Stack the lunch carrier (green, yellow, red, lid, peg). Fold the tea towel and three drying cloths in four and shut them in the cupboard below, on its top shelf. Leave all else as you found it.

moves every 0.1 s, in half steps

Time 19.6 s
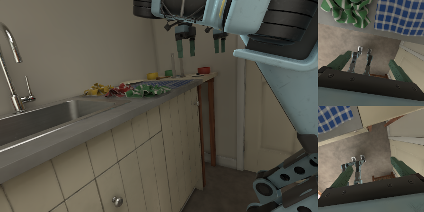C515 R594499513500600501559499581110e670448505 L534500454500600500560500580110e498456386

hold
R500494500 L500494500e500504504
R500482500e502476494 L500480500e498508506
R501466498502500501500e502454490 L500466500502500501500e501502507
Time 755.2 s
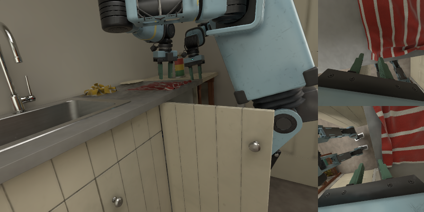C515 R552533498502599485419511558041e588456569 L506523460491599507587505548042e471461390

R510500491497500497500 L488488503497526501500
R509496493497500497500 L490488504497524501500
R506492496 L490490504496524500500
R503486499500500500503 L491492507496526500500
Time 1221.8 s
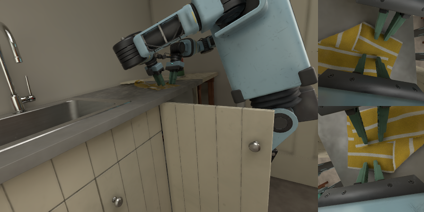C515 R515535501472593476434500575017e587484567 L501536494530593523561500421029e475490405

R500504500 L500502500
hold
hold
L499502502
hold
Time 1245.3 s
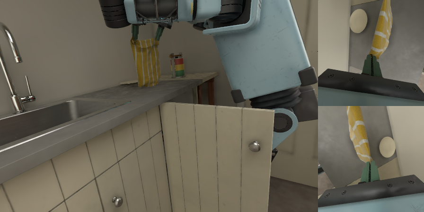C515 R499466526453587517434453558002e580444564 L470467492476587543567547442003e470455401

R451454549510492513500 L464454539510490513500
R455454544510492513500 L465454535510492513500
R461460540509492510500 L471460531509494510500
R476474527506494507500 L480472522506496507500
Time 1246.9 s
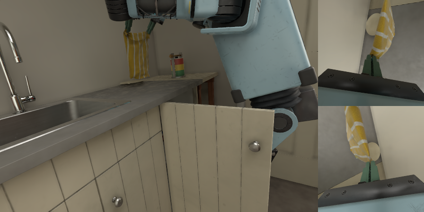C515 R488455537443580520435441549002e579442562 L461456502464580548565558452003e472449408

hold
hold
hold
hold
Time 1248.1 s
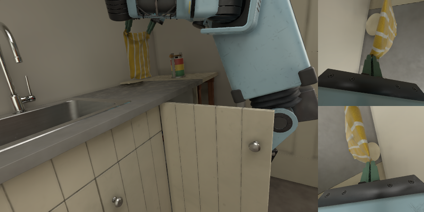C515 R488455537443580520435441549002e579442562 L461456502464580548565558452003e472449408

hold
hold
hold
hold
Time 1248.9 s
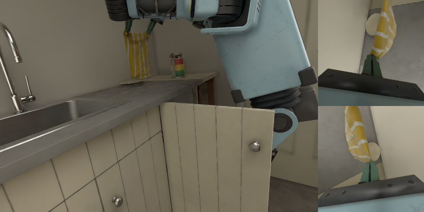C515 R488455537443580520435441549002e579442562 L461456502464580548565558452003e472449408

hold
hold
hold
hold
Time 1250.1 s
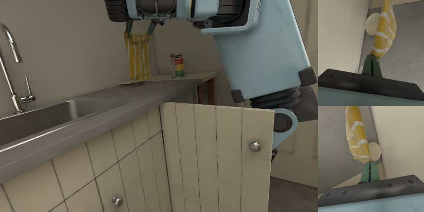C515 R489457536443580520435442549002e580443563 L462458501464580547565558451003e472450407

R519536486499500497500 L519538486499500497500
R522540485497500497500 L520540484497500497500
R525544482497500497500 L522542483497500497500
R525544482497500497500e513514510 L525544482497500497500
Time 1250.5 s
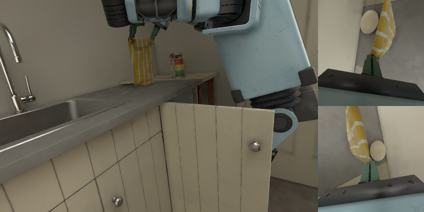C515 R493466533445581519434444549002e582447566 L467467497466582546566556451003e471455404

R530546480497500497500 L530546480497500497500
R535546478495500496500 L535548480496500494500
R538550477496500494500 L537552479496500494500
R540550478496500494500 L540550478496500494500
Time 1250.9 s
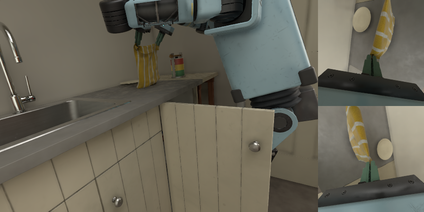C515 R501476529448583517432447551002e585451568 L474477493468584544568553449003e470460400

R541550476496500494500 L540550478496500494500
R541552476496500494500 L540552478496500494500
R540550478496500494500 L538552477495500496500e498518488
R537550479494500493500 L537550479493500495500
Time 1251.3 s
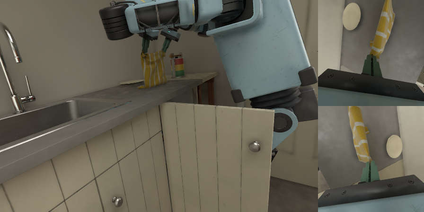C515 R509487524451586514430451553002e588457570 L483488488472586542570548448003e470466398

R536552481495500491500e512518507 L536550481494500493500
R534550482495498491500 L536552483495500491500
R534550482494498493500 L533552484495500491500
R533552484494500493500 L530550485494500493500
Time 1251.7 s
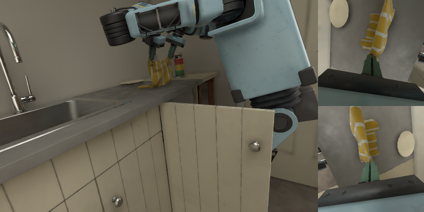C515 R517498519456589511427457554002e591462571 L491499484476589538573542446003e470471397

R532552486495500491500 L532550486494500493500
R532550486495500491500 L532552486495500491500
R532550486493500491500 L530552487493500491500
R530548487493500491500 L530550487492500492500
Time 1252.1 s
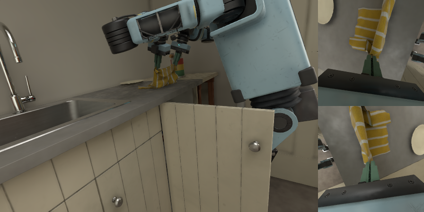C515 R524510516461592507425464556002e593468572 L498511481482592534575535445003e471477396

R527548488493500491500 L529548488493500491500
R526548489491500490500 L524546489491500490500
R524546491489500489500e513518501 L522546490492500488500
R524544491490500487500 L523546492490500487500
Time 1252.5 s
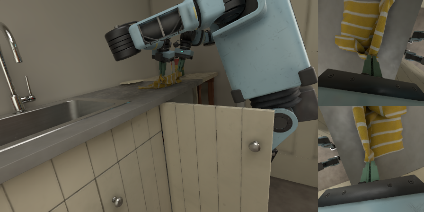C515 R530520514468595501423474558002e596473573 L503521478489595529578526443003e472483396

R523544492492500488500 L521544492490500487500
R521542492490500487500 L521542492490500487500
R519536491490500487500 L519536491492500488500
R517532490490500487500 L517532492492500488500
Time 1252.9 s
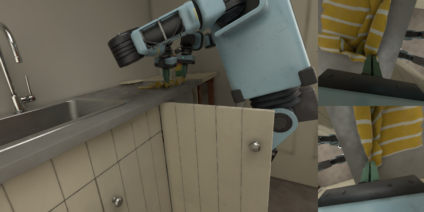C515 R534529512478597494421485559002e598477573 L508530477498598522580515441003e473488397

R515528491491500490500 L515528491491500490500
R511522494493500491500 L512524492491500490500
R509516495494500493500 L509516495494500493500
R503508497495500496500 L503508497498500495500
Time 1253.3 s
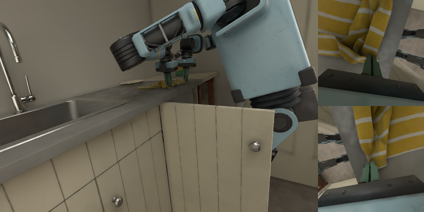C515 R537534511485598489420494560002e599480572 L511535475505598517580506441003e474491397

R503504499499500497500 L501504498499500497500
R500500500
hold
hold
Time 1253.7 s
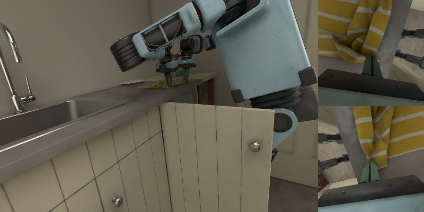C515 R537535511486598489420495560002e598480572 L511535475506598516580505441003e474491397

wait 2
L500502500500500500506
hold
L500502500500500500514
hold
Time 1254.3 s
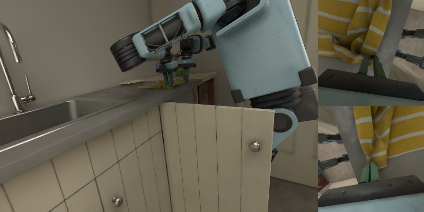C515 R537535511486598489420495560002e598480572 L511536475506598516580505441018e474491397

L500500500498500499510
L498496499
L497486501e495486502
L495468502
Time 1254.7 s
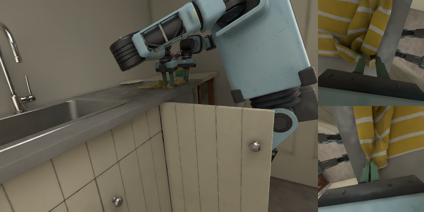C515 R537535511486598489420495560002e598480572 L510534475507599516580504441028e474490397

L492452503500498500500
L487444505500496500500
L484446506500494500500
L482460512501486498500
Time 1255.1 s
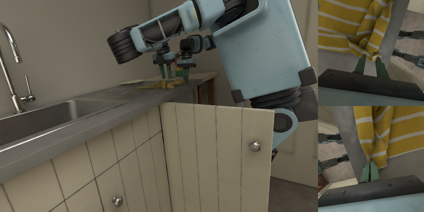C515 R537535511486598489420495560002e598480572 L508525476506599516582504442028e472484398

L477474518501480498500
L474488521503474499500
L473492523503472499500
L473494523503470497500
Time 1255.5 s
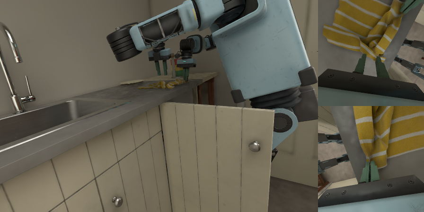C515 R537535511486598489420495560002e598480572 L502520480504598518591503459028e472483400

L472496525503470497500
L472496525503470499500
L472496525503470499500
L471494522503470499500
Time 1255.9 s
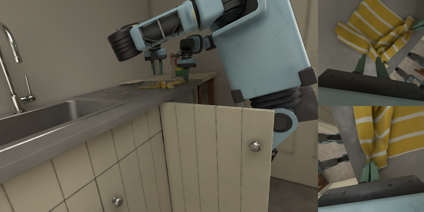C515 R537535511486598489420495560002e598480572 L496519485501598521598503481028e472483403

L473496523503470497500
L472494525503470497500
L471496522503470499500
L473496523503472499500
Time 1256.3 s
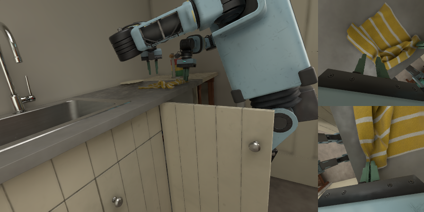C515 R537535511486598489420495560002e598480572 L490518490498597522600501504028e473482405

L474500526503470499503e501492518
L474504526501470498500
L476508527500470500507
L477510529502468501500
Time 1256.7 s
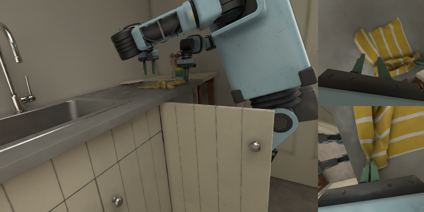C515 R537535510486598489420495560002e598480572 L484518496494597522596500526035e474482410

L477512529502468501504
L479514530500468500500
L479514530499468502503
L479514530499468502500
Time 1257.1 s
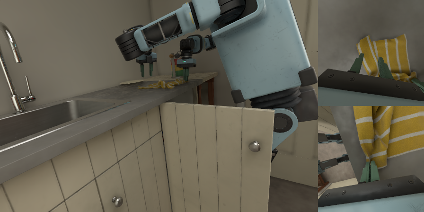C515 R537535511486598489420495560002e598480572 L479521503488597520587500549042e476483417

L479512530500468500504
L479512530500468500500
L477512529502470501504
L480512526502472501500
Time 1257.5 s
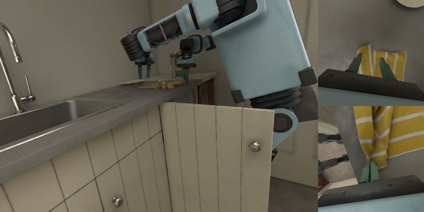C515 R537535511486598489420495560002e598480572 L474524509484597517573500569050e479483424

L482512523500474500500
L488508517499482502500
L493504510501490503500
hold
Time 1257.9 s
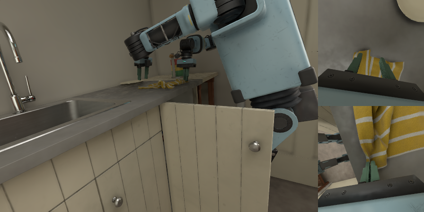C515 R537535511486598489420495560002e598480572 L472526513481597514562501578050e481483429

L498500499
hold
hold
L498502499499500497500
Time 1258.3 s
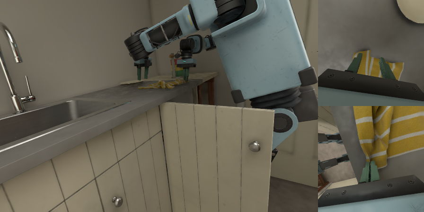C515 R537535511486598489420495560002e598480572 L471526513481597514562501578050e481483429

L497508497497498497497
L493516495495496496500
L490524493494496493500
L486530492493494491500
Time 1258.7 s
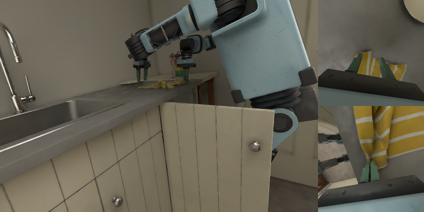C515 R537535511486598489420495560002e598480572 L470529512484598511560501580047e482484429

L488532493495494491497
L492528494496496494500
L495524496
L498522499
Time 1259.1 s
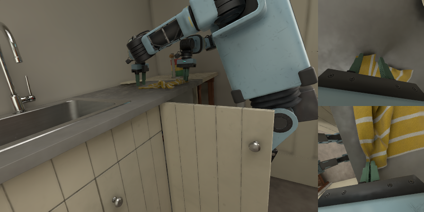C515 R537535511486598489420495560002e598480572 L468535511489599507558501582044e483486430

L500520500
L500512500e500498500
L498506499
L498506499
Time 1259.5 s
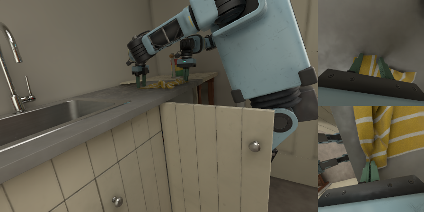C515 R537534511486598489420495560002e598480572 L468538511488599507558501582044e483486430

hold
hold
hold
hold
hold
hold
L500506500
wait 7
L500506500498500499500
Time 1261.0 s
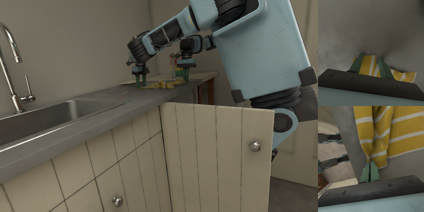C515 R537535510486598489420495560002e598480572 L468538511488599507558501582044e483486430

L500506500497500501500
L500506500497500501494
hold
hold
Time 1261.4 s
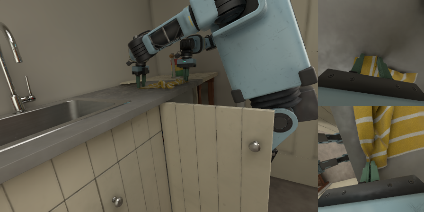C515 R537535510486598489420495560002e598480572 L468538511487599505558503582038e484486431

hold
L500504500500500500492
L500506500
hold
hold
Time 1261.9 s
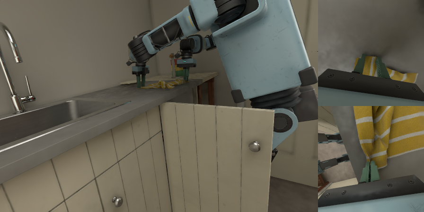C515 R537535510486598489420495560002e598480572 L468538511487599505558504582031e484486431

L501506503501500498495
hold
hold
L502506501
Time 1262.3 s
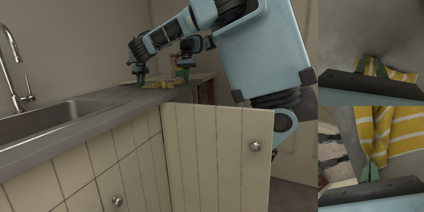C515 R537535510486598489420495560002e598480572 L468538511487599505558503582026e484486431

L502506501500500500494
hold
hold
hold
L500506500503500499494
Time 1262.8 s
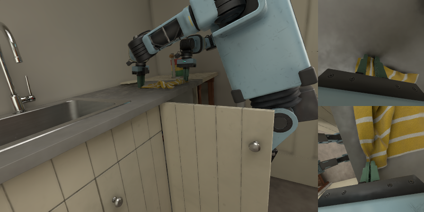C515 R537535510486598489420495560002e598480572 L468538511487599505558504582020e484486432

hold
L502506501500500500500
hold
L502508501500500500495
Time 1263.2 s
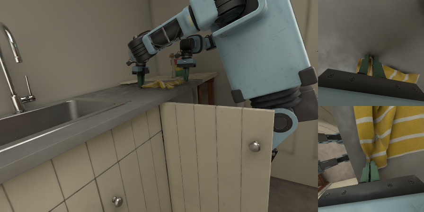C515 R537535510486598489420495560002e598480572 L468538511487599505558503582015e484486431

hold
L502506501
hold
L502506501501502498495
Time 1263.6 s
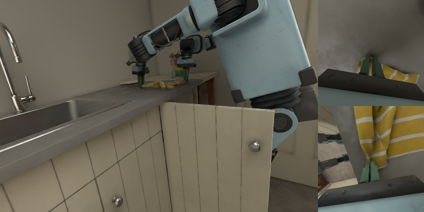C515 R537535510486598489420495560002e598480572 L468538511487599505558503582008e484486431

hold
L500506500500500500500
hold
hold
L500508500
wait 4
L500500500
hold
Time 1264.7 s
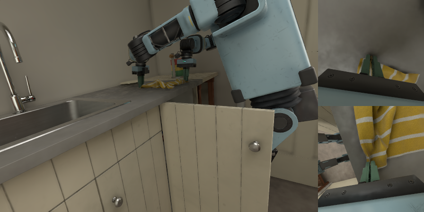C515 R537535510486598489420495560002e598480572 L468538511487599505558503581008e484486431

L496492498503500499500
L495480496503500497500
L495472496
L494474498503500499500
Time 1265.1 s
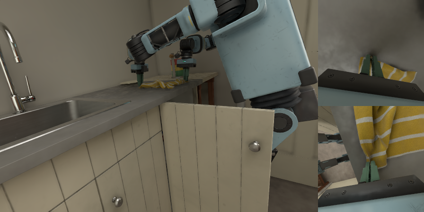C515 R537534510486598489420495560002e598480572 L467534510488599507558501582008e483485430

L496482498
L498492499503502499500
hold
L500500500500500500500
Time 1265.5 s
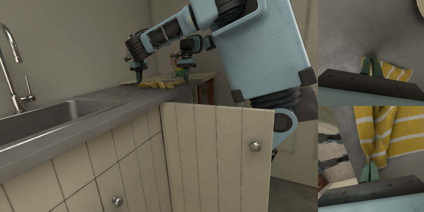C515 R537535511486598489420495560002e598480572 L466531510489599509559500581008e482484429

hold
hold
L500498500
L498494499
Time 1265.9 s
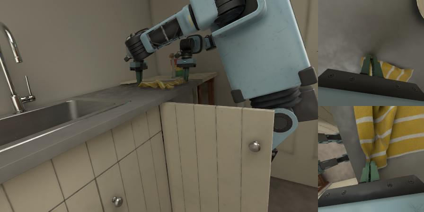C515 R537535511486598489420495560002e598480572 L466531510489599508558500581008e482484429

L497484501502502501500
L496476500503502503500
L493470501503502503500
L493468501503504503500
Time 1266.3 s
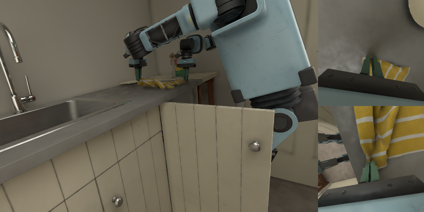C515 R537535511486598489420495560002e598480572 L465526510487599510559500580008e481482428

L492466503503504503500
L493468501503504503500
L493466501503504503500
L492466499503502503500
